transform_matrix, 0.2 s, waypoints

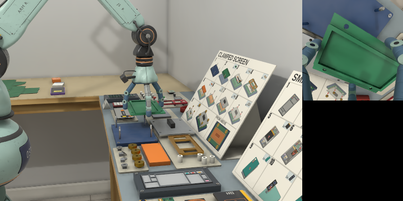R 466 52 81, 1 1 -100, 1 100 1, 130, tips 0 -70 148, 65 36 147, -65 36 147. Base. Camera 250 -1191 410, 18 95 -24, 98 -19 -1
matrix: -1.000 0.007 0.006 0.466 0.007 1.000 0.006 0.052 -0.006 0.006 -1.000 0.081; gripper: 0.130; thumb: 0.000 -0.070 0.148; index: 0.065 0.036 0.147; middle: -0.065 0.036 0.147
base: 0.000 0.000 0.000

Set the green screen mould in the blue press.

matrix: -1.000 0.006 0.002 0.438 0.006 1.000 0.001 0.009 -0.002 0.001 -1.000 0.084; gripper: 0.115; thumb: 0.000 -0.057 0.150; index: 0.037 0.027 0.150; middle: -0.037 0.027 0.150
